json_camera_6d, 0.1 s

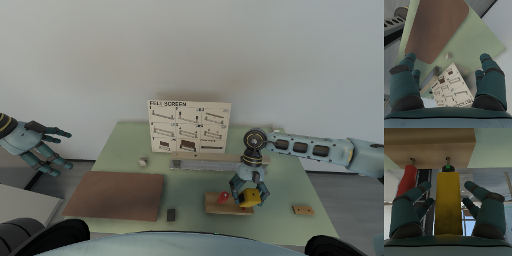R 196 251 462, -6 98 18, 100 6 -4, 59, tips 19 -38 131, 19 37 131, -19 38 131, -19 -38 131. L -415 77 408, 15 54 83, -54 -66 53, 112, tips 19 66 131, 19 -66 131, -19 -66 131, -19 66 131. Base. Camera 678, 0 -63 -78
{"right": {"position": [0.196, 0.251, 0.462], "rotation": [0.051, -0.182, 0.982, 0.997, 0.064, -0.040], "gripper": 0.059, "thumb": [0.019, -0.038, 0.131], "index": [0.019, 0.037, 0.131], "middle": [-0.019, 0.038, 0.131], "ring": [-0.019, -0.038, 0.131]}, "left": {"position": [-0.415, 0.077, 0.408], "rotation": [-0.831, 0.522, -0.191, -0.535, -0.659, 0.529], "gripper": 0.112, "thumb": [0.019, 0.066, 0.131], "index": [0.019, -0.066, 0.131], "middle": [-0.019, -0.066, 0.131], "ring": [-0.019, 0.066, 0.131]}, "base": [0.000, 0.000, 0.000]}

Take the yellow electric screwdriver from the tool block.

{"right": {"position": [0.197, 0.254, 0.463], "rotation": [0.051, -0.184, 0.982, 0.997, 0.065, -0.040], "gripper": 0.059, "thumb": [0.019, -0.038, 0.131], "index": [0.019, 0.038, 0.131], "middle": [-0.019, 0.038, 0.131], "ring": [-0.019, -0.038, 0.131]}, "left": {"position": [-0.415, 0.077, 0.407], "rotation": [-0.832, 0.521, -0.191, -0.535, -0.660, 0.527], "gripper": 0.112, "thumb": [0.019, 0.066, 0.131], "index": [0.019, -0.066, 0.131], "middle": [-0.019, -0.066, 0.131], "ring": [-0.019, 0.066, 0.131]}, "base": [0.000, 0.000, 0.000]}
